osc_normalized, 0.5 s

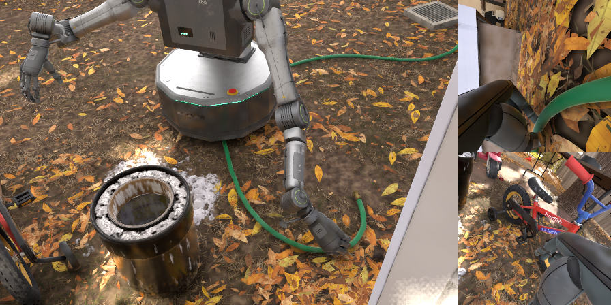R 567 -451 397, 0 0 -100, 100 0 0, 114, tips 18 -13 147, 25 124 148, 5 125 149, -15 125 145, -33 123 122. L 616 738 21, -43 54 -73, -79 -62 0, 7, tips 18 -38 148, 18 -73 150, 7 -52 88, -12 -48 78, -25 -46 71. Camera 1436 763 1205, -65 -34 -68, -40 91 -7

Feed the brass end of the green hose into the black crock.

[0.000, 0.001, 0.001, 0.000, 0.000, 0.000, -1.00, 0.000, 0.000, 0.000, 0.000, 0.000, 0.000, 0.000, 0.000, 0.000, 0.000, 0.000, 0.000, 0.000, 0.000, 0.000, 0.080, -0.283, 0.598, 0.015, 0.026, -0.138, 1.00, 0.017, -0.126, -0.050, 0.025, 0.121, -0.056, 0.005, -0.002, -0.039, 0.000, 0.000, -0.027, 0.007, -0.006, -0.027]
